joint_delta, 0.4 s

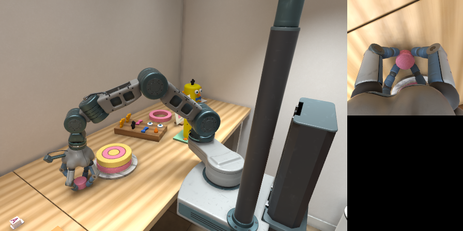R joints 31 -81 44 77 1 54 115, 526 295 24, 7 7 -100, 42 -91 -3, 47, tips 0 -32 157, 34 0 157, 0 33 157, -34 0 157. Torso joints 585. Base. Camera -122 658 609, 48 -77 -41, -84 -54 3

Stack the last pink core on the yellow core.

R499501495500500505500497t500501500i499500500m500498500r501500500
